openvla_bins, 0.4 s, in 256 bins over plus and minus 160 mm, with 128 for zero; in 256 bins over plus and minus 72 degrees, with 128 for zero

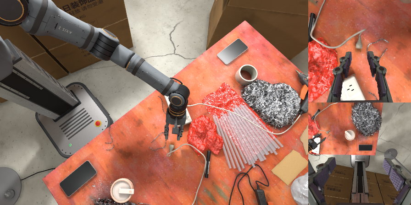R -178 268 388, 1 27 96, -77 61 -16, 106. L 82 145 939, -4 75 66, -100 -9 4, 39. Camera 1012, -1 -27 -96

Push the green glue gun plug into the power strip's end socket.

128 128 128 128 128 128 255 128 139 135 128 128 128 77
